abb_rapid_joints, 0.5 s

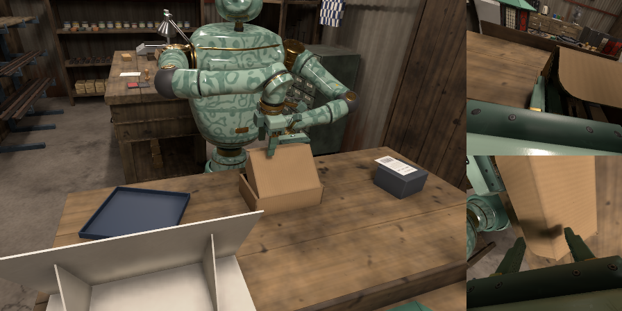R joints 99 19 -84 83 142 -121 21, 497 -62 189, -20 5 -98, 98 -7 -20, 66. L joints 71 29 -108 122 14 -119 144, 504 85 110, 98 -3 -19, -3 -100 2, 2. Torso joints 288. Base. Camera 1202 -439 583, -82 31 -48, 35 94 2
T_ROB_R: MoveAbsJ [98.8,19.1,-84.1,82.6,141.8,-121.1,20.6], vmax, fine, tool0;
T_ROB_R: g_MoveTo 66.1;
T_ROB_L: MoveAbsJ [71.4,29.2,-107.7,121.7,14.3,-118.5,143.9], vmax, fine, tool0;
T_ROB_L: g_MoveTo 2.0;
Set_torso [287.6];
Set_base [0.0,0.0,0.0];

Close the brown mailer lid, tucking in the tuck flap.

T_ROB_R: MoveAbsJ [95.9,14.6,-85.4,76.9,139.9,-121.5,17.5], vmax, fine, tool0;
T_ROB_L: MoveAbsJ [71.6,29.3,-107.9,121.6,14.1,-117.9,144.2], vmax, fine, tool0;
T_ROB_L: g_MoveTo 0.4;
